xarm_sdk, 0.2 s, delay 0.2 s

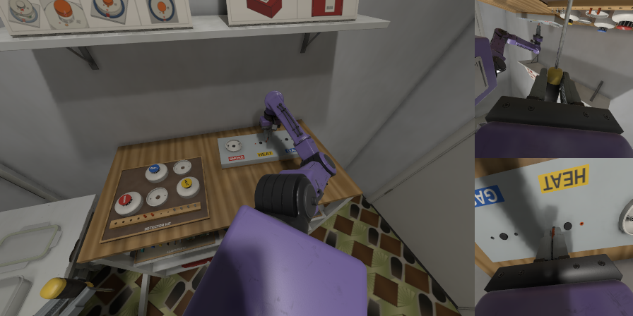R 240 -706 84, 0 0 -100, 78 62 0, 7. L 396 81 194, 0 -100 -6, 100 0 0, 29. Base. Head -62 49. Camera 86 -69 647, 30 -58 -76, -89 -46 0
right.set_servo_cartesian([239.5, -706.4, 83.5, 180.0, 0.2, 128.6])
right.set_gripper_position(60)
left.set_servo_cartesian([396.1, 80.7, 193.6, -176.6, 86.7, 93.7])
left.set_gripper_position(259)
base.move(0.0, 0.0, 0.0)
head.move(-62.5, 49.1)

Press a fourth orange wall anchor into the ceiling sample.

right.set_servo_cartesian([239.4, -706.4, 75.9, 179.9, 0.2, 128.2])
right.set_gripper_position(0)
left.set_servo_cartesian([396.0, 80.7, 193.8, -176.7, 86.7, 93.6])
left.set_gripper_position(0)
